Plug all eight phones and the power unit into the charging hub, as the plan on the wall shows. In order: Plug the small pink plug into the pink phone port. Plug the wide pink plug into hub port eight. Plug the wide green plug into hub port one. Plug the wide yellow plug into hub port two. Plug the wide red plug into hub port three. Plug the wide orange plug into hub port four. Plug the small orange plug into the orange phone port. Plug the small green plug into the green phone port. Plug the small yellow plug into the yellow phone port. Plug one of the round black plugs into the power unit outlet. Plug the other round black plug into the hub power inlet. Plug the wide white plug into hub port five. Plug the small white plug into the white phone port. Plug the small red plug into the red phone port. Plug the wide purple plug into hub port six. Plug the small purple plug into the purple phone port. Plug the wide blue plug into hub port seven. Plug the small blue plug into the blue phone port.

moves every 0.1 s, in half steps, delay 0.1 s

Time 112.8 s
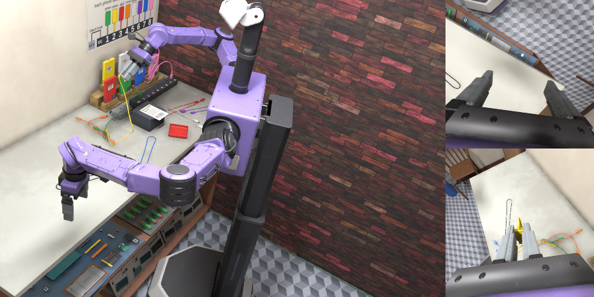C537 R439722635452571448431506572015e533698711 L430759490500600500485500401094e504688453

R523582655520528458500
R526584652523534466500
R528586650528542477500
R530588646529550493500
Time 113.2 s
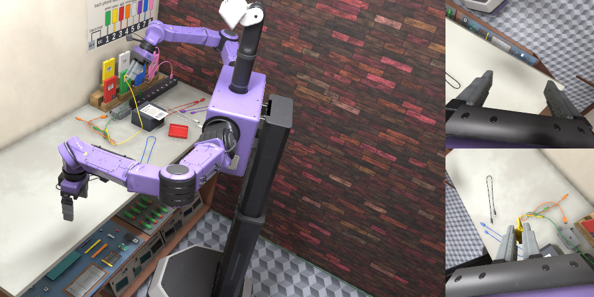C537 R442735659463584460443513581015e539699712 L430760490500600500485500401094e504688453

R531588642533558507500
R530584630532562523500
R529576618529562535500
R525566598526556546500e600512491
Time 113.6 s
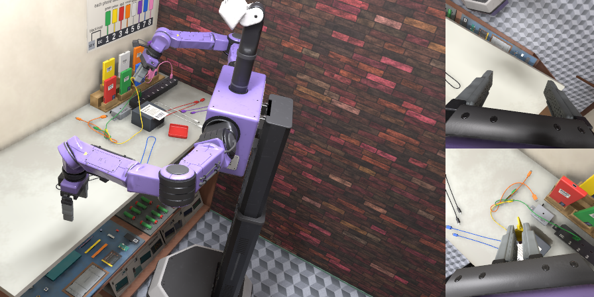C537 R446749682456588486468499595015e551702713 L430760490500600500485500401094e504688453

R524556582521550550500e587506486
R521548568517544551500
R518542559513538549500
R515538551510532547500
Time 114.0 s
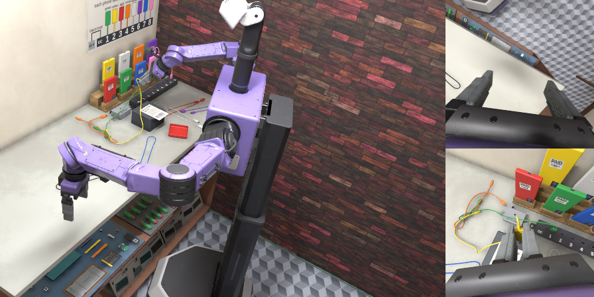C537 R450759697435575512499483599015e565703711 L430759490500600500485500401094e504688453

R512534545508528545500
R512534541508524543500
R512534541506522542500
R512534543504520542500
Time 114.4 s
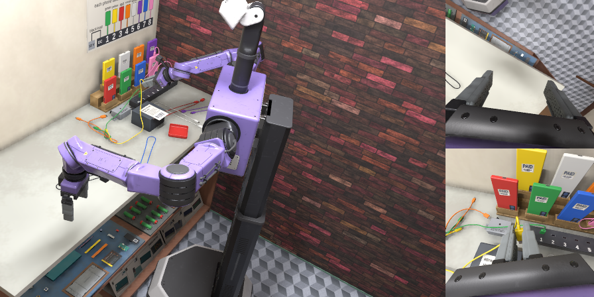C537 R452765705423557528520480596015e571705710 L430760490500600500485500401094e504688453

R512536545504518542500
R511540551502518544500
R511544555502518546500
R512552565501516550500
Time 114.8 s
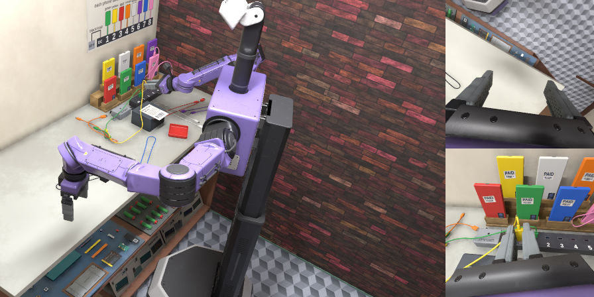C537 R454770712416538538535484592015e571707710 L430759490500600500484500401094e504688453

R509560575501516552500
R501570590500512546500e357498516
R487574600499508536500e346508507
R470564591500504524500
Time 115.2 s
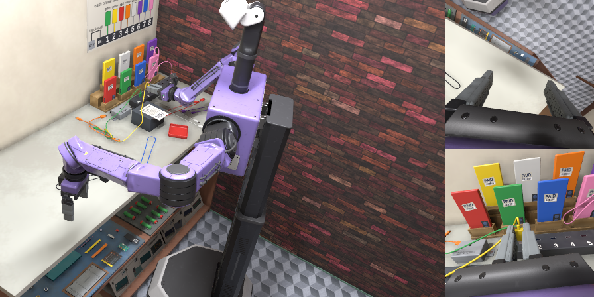C537 R456780724413515547546494588015e556708713 L430759490500600500485500401094e504688453

R460546570499502512500
R466524541
hold
hold
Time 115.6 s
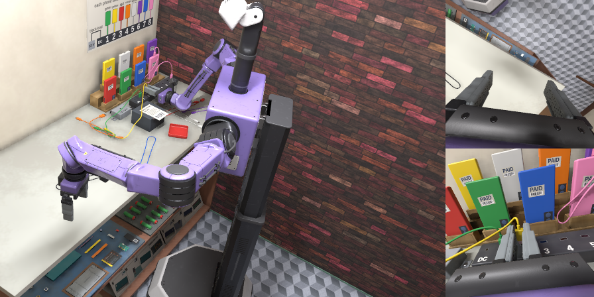C537 R451789736412506547548499588015e538710712 L430760490500600500484500401094e504688453

hold
R498500502
hold
hold
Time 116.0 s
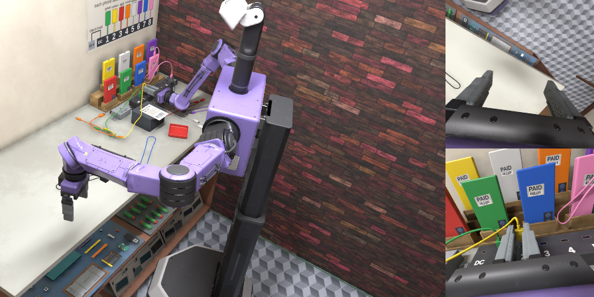C537 R450789737413507548548500588015e536710712 L430759490500600500485500401094e504688453

hold
hold
R500504500
R500508500
R500512500
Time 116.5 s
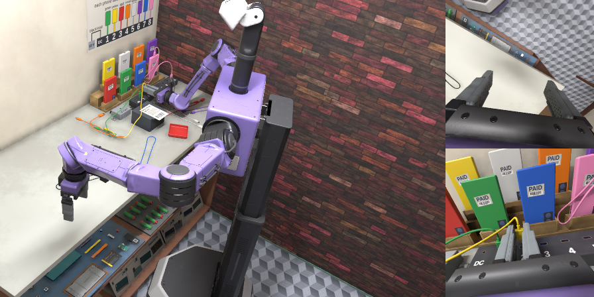C537 R450789737413507548548500588015e536710711 L430760490500600500485500401094e504688453

R500514500
R500516500
R500518500
R500520500
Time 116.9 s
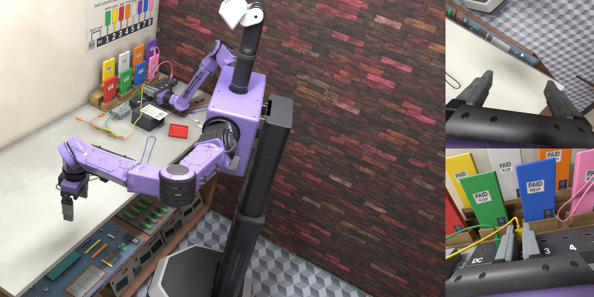C537 R450791737413507548548499588015e534711711 L430760490500600500485500401094e504688453

R500524500498500500500
R500526500
R500528502
R500528502
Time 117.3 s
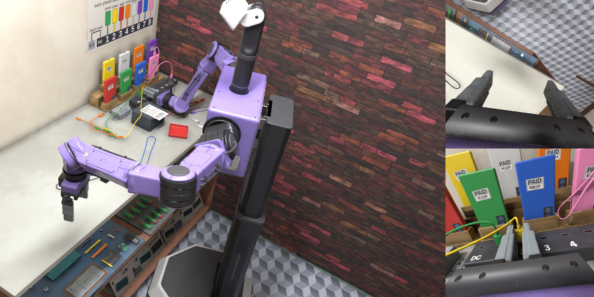C537 R450792737413505548548500588015e531713710 L431760490500600500484500401094e504688453

R500518502
R500512502
R500504502
R500502502
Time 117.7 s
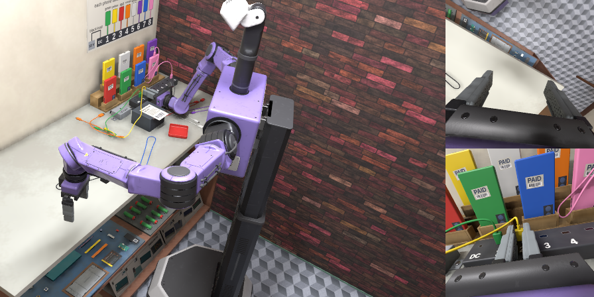C537 R450793737412504548548500588015e530714709 L431760490500600500485500401094e504688453

hold
hold
R500502500
hold
